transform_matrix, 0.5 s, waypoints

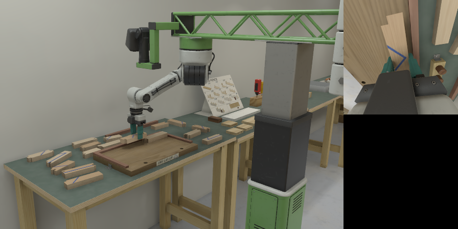R 718 6 82, 0 0 -100, 100 1 0, 41. Base. Camera -621 1156 677, 66 -70 -26, -73 -69 1
matrix: -0.010 1.000 -0.002 0.718 1.000 0.010 -0.003 0.006 -0.003 -0.002 -1.000 0.082; gripper: 0.041
base: 0.000 0.000 0.000

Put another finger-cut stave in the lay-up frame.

matrix: -0.016 1.000 -0.002 0.718 1.000 0.016 -0.001 0.006 -0.001 -0.002 -1.000 0.077; gripper: 0.031
